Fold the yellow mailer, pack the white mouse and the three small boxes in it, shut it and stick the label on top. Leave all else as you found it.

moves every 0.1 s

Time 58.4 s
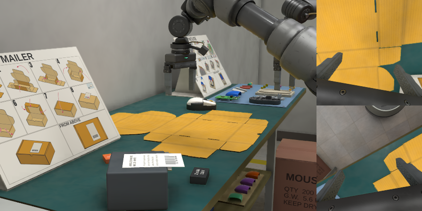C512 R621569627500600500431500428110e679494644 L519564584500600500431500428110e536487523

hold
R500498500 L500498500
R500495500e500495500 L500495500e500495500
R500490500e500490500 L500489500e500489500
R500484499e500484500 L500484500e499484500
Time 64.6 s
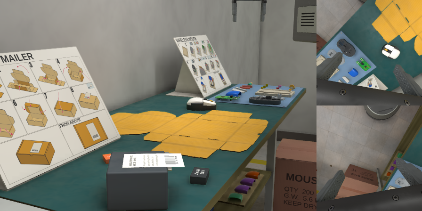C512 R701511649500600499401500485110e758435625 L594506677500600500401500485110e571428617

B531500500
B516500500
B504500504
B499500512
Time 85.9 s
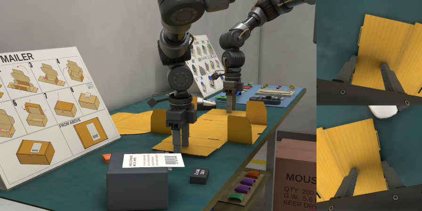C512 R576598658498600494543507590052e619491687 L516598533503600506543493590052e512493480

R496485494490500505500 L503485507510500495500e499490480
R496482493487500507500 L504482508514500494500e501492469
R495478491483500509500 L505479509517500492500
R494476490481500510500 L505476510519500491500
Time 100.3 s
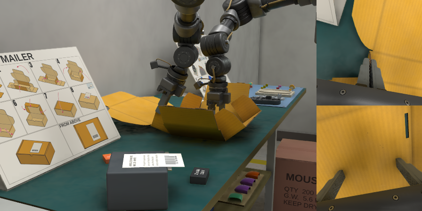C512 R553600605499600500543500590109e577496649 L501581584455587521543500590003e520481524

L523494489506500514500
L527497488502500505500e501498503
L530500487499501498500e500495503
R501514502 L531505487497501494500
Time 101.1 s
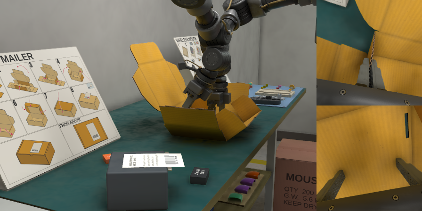C512 R553600605499600500542500591109e577496649 L520582575452585522542500591003e520482525

L524526490495501490500
L518526492495501489500
L512523495495501491500
L506517498
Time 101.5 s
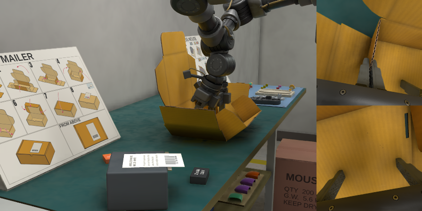C512 R553600605499600500542500591109e577496649 L527588572460590519543500590003e521487524

L502512500498500496500
hold
hold
hold
R501498502500500499460
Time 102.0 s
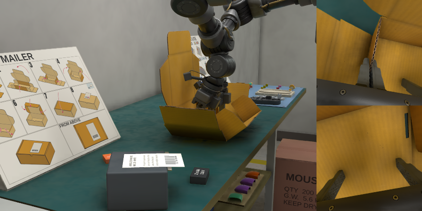C512 R553600605499600500542500591109e577496649 L528590571461590518543500590003e521488524

R501482502500500499460
R499460501499500500460
R499446501499499500460
R504443502500492500460e500455509
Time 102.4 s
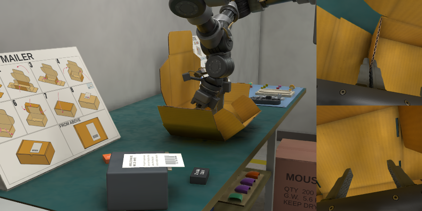C512 R554587606500600499541501591070e578487653 L527590572462591518543500590003e521488524

R509450505501484500460
R514463509500472499500
R519476512500463499500
R521484514500457499500
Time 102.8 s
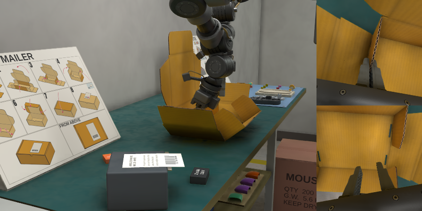C512 R559571608500600500509500600030e580473658 L527590572462591518543500590003e521488524

R523486513500455500500
R523487513500455499500
R523489514500455499500e514485515
R522494514500455499500e514489515
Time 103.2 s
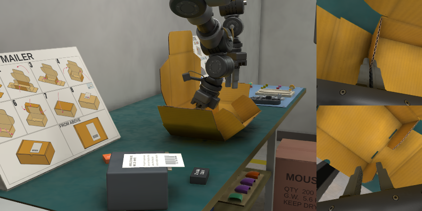C512 R568565614500600500449500586030e586467664 L527590572462591518543500590003e521488524

R522500513500456500500e513496513
R520504512500461500500e512501512
R516506509500468500500 L500503500
R508504506500481500500
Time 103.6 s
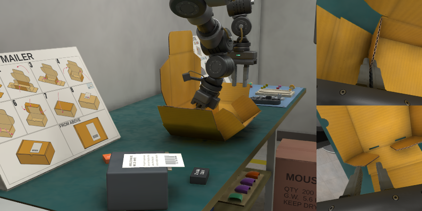C512 R576566618499600500412499548030e590466669 L527590572462591518543500590003e521488524

R503502502
hold
R499500500500500499500
R499501500
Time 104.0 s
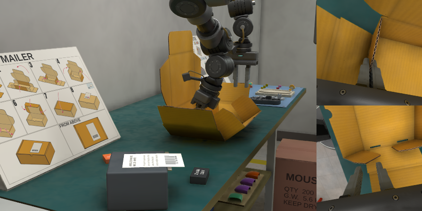C512 R577566619500600500409500542030e591466670 L527590572462591518543500590003e521488524

hold
hold
hold
R503507497500501500500
R506513494500502500500
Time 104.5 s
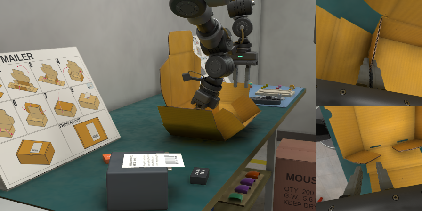C512 R577567619500600500409500542030e591467669 L527590572462591518543500590003e521488524

R506518495
R502517498
R497514501
R492509504
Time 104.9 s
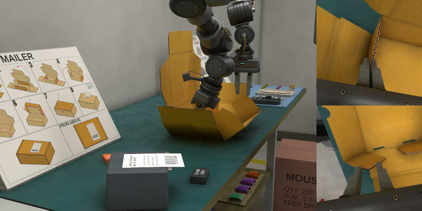C512 R579573617500600500410500543030e589473668 L527590572462591518543500590003e521488524

R486506507
R481506509
R475510511
R471514512
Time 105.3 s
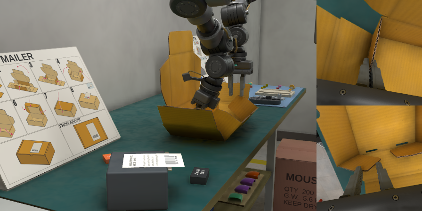C512 R572575621500600500410500543029e590474669 L527590572462591518543500590003e521488524

R473517511e496507495
R475519511e496508496
R482518508
R488516506
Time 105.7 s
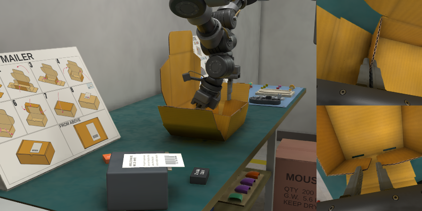C512 R562580625500600500410500543029e588476667 L527590572462591518543500590003e521488524

R494513503
R498510501
R500508500
hold
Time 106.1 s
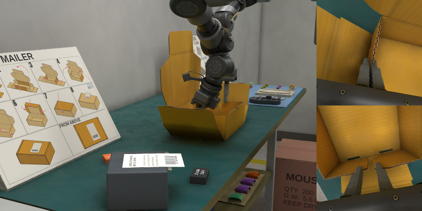C512 R560582626500600500410500543028e588477667 L527590572462591518543500590003e521488524

hold
L498501501499500499511
L497497502
L499486500
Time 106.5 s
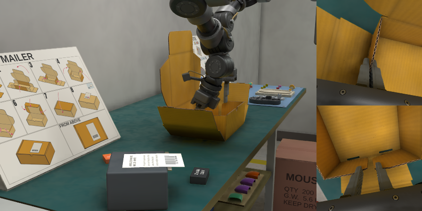C512 R560582626500600500410500543028e588477667 L527590572462591518543500590008e520488524

L503473497500500499500e497476499
L504459492501501498500e493462492
L501451486503502496500
L492453477506503492500
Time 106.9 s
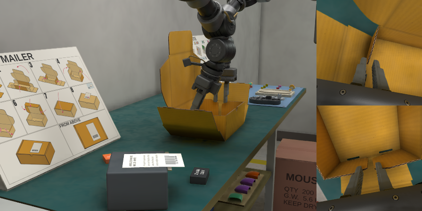C512 R560582626500600500410500543028e588477666 L528575569465592520544497590014e518475520

L483461468509505487500
L477468461512506484500
L474472458515507484500
L475482456516507486500
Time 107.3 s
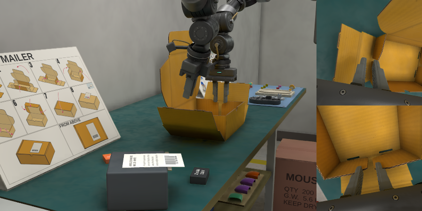C512 R559582626500600501410500543027e588477667 L521562554484592535548476584014e510468480

L475491454516507487500
L476504453516506489500e525520408
L477514454516505491500
L482528463516505492500
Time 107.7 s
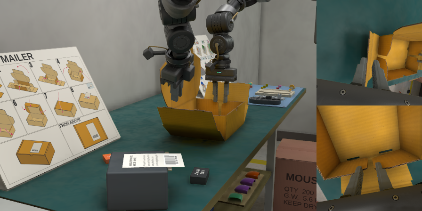C512 R559582625500600500410500543028e588477667 L512561536501583556549451572014e519475442

L488538474516505493500
L494544487514504493500
L498541495512503494500
L500526501507502497500
